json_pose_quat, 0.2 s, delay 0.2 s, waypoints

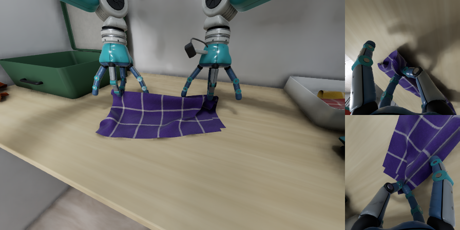R 497 -79 863, -27 1 -96, 96 -12 -27, 0, tips 0 -4 124, 75 0 122, 0 7 123, -76 0 122. L 497 184 862, -26 0 -96, 96 8 -26, 0, tips 0 3 122, 75 0 122, 0 -8 121, -76 0 122. Base. Head 4 34. Camera 166 6 1014, 83 6 -56, 7 -100 0
{"right": {"position": [0.497, -0.079, 0.863], "rotation": [0.092, -0.740, -0.659, 0.100], "gripper": 0.000, "thumb": [0.000, -0.004, 0.124], "index": [0.075, 0.000, 0.122], "middle": [0.000, 0.007, 0.123], "ring": [-0.076, 0.000, 0.122]}, "left": {"position": [0.497, 0.184, 0.862], "rotation": [0.097, -0.672, -0.729, 0.090], "gripper": 0.000, "thumb": [0.000, 0.003, 0.122], "index": [0.075, 0.000, 0.122], "middle": [0.000, -0.008, 0.121], "ring": [-0.076, 0.000, 0.122]}, "base": [0.000, 0.000, 0.000], "head": [0.070, 0.594]}

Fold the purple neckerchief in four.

{"right": {"position": [0.510, -0.079, 0.847], "rotation": [0.102, -0.727, -0.670, 0.109], "thumb": [0.000, 0.027, 0.098], "index": [0.076, 0.000, 0.122], "middle": [0.000, -0.031, 0.086], "ring": [-0.075, 0.000, 0.122]}, "left": {"position": [0.510, 0.185, 0.845], "rotation": [0.090, -0.665, -0.737, 0.081], "thumb": [0.000, -0.022, 0.101], "index": [0.075, 0.000, 0.121], "middle": [0.000, 0.024, 0.092], "ring": [-0.075, 0.000, 0.121]}, "base": [-0.001, 0.000, -0.001]}
